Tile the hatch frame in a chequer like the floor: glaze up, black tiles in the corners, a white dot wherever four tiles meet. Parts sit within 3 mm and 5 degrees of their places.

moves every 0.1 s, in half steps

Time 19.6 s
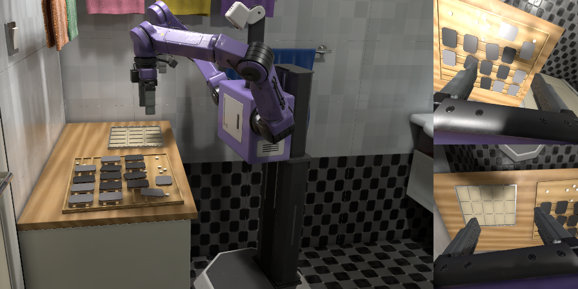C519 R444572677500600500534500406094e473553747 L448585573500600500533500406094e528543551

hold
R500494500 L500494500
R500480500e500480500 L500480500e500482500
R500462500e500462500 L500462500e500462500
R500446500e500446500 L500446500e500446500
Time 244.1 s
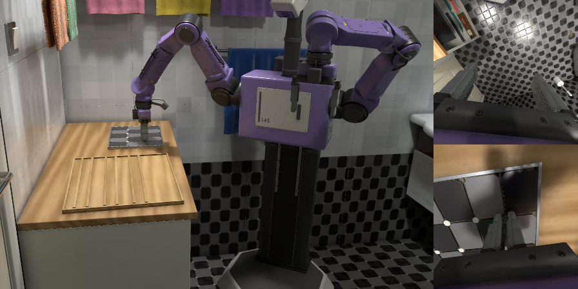C519 R428643677500600500524500403011e475528643 L567573529500600500592500461094e637531574

hold
hold
R500506498
R500510498
R500512498
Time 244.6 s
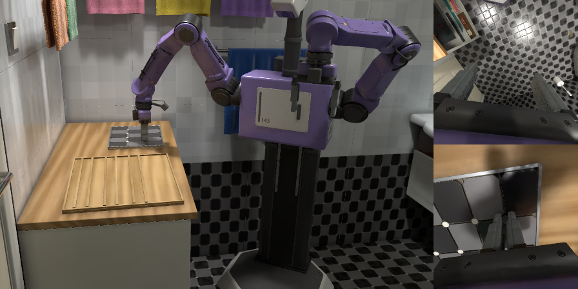C519 R428644676500600500524500403011e475528644 L567573529500600500592500461094e637531574

R500510500500502500511
hold
R500504500
hold
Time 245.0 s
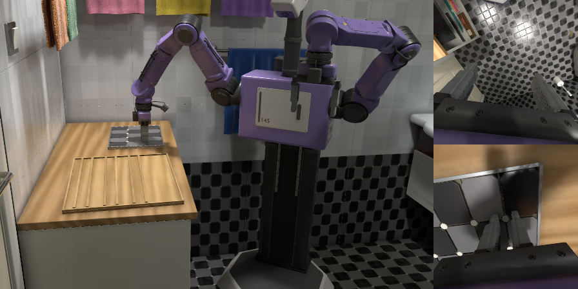C519 R428646676500600500523500403022e474529644 L567573529500600500592500461094e637531574

hold
hold
R500486500
R500474502500500500540
R500466506500500500540
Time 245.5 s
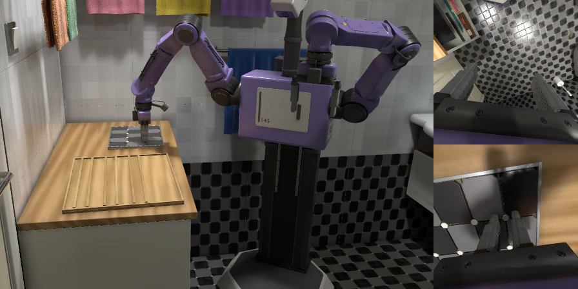C519 R427644676500600500523500403036e475528643 L567573529500600500592500461094e637531574

R502466512500500500540
R500458526500500500532
R499446538
R499430552
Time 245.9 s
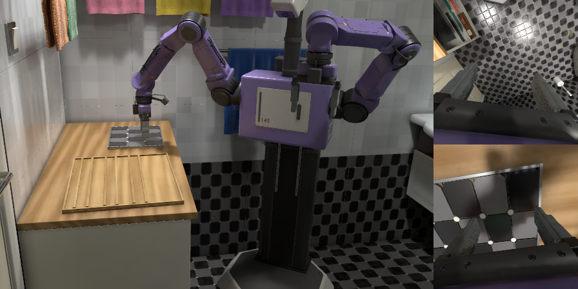C519 R427638680500600500523500403094e478526644 L567573529500600500592500461094e637531574

R499416560e526484512
R499408566e524486506
R499408566e514494496
R499414562e508496496
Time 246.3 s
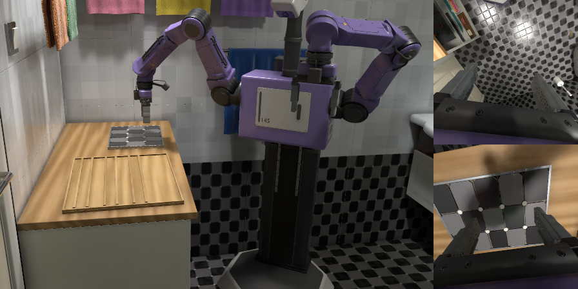C519 R427624690500600500523500403094e482524645 L567573529500600500592500461094e637531574

R499422556e506496502
R499440544
R500458532
R500476518
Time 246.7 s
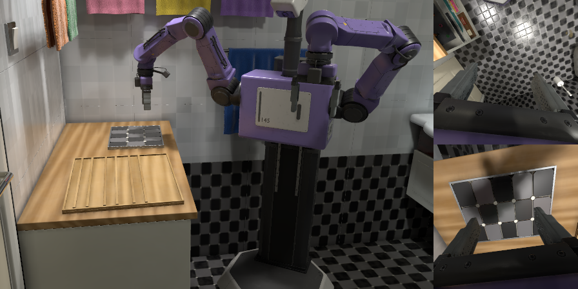C519 R427613697500600500523500403094e483523646 L567573529500600500592500461094e637531574

hold
hold
hold
hold
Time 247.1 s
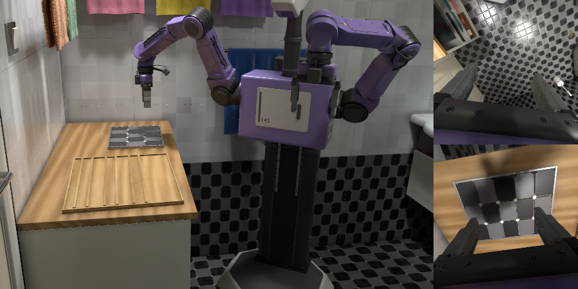C519 R427612698500600500523500403094e484523646 L567573529500600500592500461094e637531574

hold
hold
hold
hold
